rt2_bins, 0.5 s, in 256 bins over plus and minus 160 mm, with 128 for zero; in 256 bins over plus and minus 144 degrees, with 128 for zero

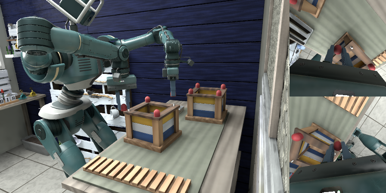R 355 -111 193, 0 0 -100, -78 -63 0, 24. L 479 117 200, 0 1 -100, 39 -92 -1, 24. Base. Camera 820 -773 451, -47 84 -27, 88 47 -6

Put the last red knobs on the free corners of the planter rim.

0 122 154 132 128 128 180 219 140 102 135 127 127 179 219 128 128 128
